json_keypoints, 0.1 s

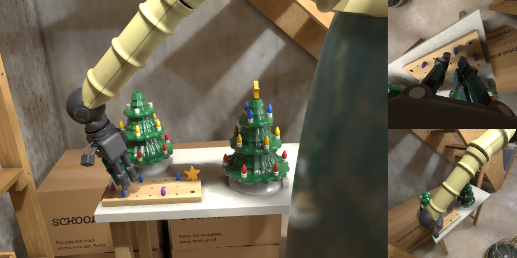R 774 137 74, 12 -29 -95, 94 35 1, 20. Base. Camera -21 276 504, 85 -37 -36, -42 -91 -6
{"arm": {"points": [760.2, 172.8, 188.2, 755.3, 130.4, 74.2, 792.9, 144.4, 74.5]}, "base": [0.0, 0.0, 0.000]}

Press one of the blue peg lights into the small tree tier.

{"arm": {"points": [760.3, 171.8, 174.9, 755.3, 129.4, 61.0, 793.0, 143.4, 61.2]}}
